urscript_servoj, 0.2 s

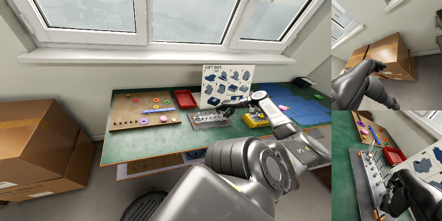R joints 126 128 -111 69 115 -74 -73, 159 -702 42, 7 8 -99, 98 20 8, 9, tips 17 29 106, 18 63 108, 6 44 65, -10 41 58, -21 41 52. L joints 110 66 -84 128 72 -83 63, 450 241 249, 0 0 -100, -100 0 0, 96, tips 15 12 123, 21 -106 124, 4 -106 125, -13 -107 122, -28 -104 102. Torso joints 197. Base. Head -46 41. Camera 119 -62 561, 43 -54 -73, -71 -70 10
servoj([2.2015, 2.2269, -1.9427, 1.1996, 2.0075, -1.2914, -1.2817]) # right
rq_move(230) # right
set_thumb([0.017, 0.029, 0.106]) # right
set_index([0.018, 0.063, 0.108]) # right
set_middle([0.006, 0.044, 0.065]) # right
set_ring([-0.010, 0.041, 0.058]) # right
set_little([-0.021, 0.041, 0.052]) # right
servoj([1.9260, 1.1532, -1.4655, 2.2376, 1.2538, -1.4516, 1.0942]) # left
rq_move(0) # left
set_thumb([0.015, 0.012, 0.123]) # left
set_index([0.021, -0.106, 0.124]) # left
set_middle([0.004, -0.106, 0.125]) # left
set_ring([-0.013, -0.107, 0.122]) # left
set_little([-0.028, -0.104, 0.102]) # left
set_torso([0.197])
set_base([0.000, 0.000, 0.0000])
set_head([-0.7977, 0.7213])

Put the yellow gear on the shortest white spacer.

rq_move(226) # right
set_thumb([0.017, 0.028, 0.106]) # right
set_index([0.018, 0.065, 0.108]) # right
set_middle([0.006, 0.043, 0.071]) # right
set_ring([-0.010, 0.039, 0.062]) # right
set_little([-0.021, 0.040, 0.057]) # right
set_base([0.000, 0.000, -0.0001])
